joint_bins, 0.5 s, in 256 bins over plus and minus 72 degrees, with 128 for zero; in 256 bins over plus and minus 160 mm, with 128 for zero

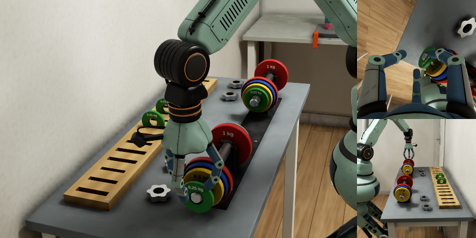R joints -54 29 93 -9 53 150, 293 429 124, -1 0 -100, 0 -100 0, 53, tips 0 -33 146, 30 18 146, -30 18 146. Torso joints 245. Base. Camera 0 1163 635, 35 -84 -42, -93 -36 -6

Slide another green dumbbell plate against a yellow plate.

131 131 136 127 118 128 91 128 128 128 127 127 128 128 128 128 128 128 128 128
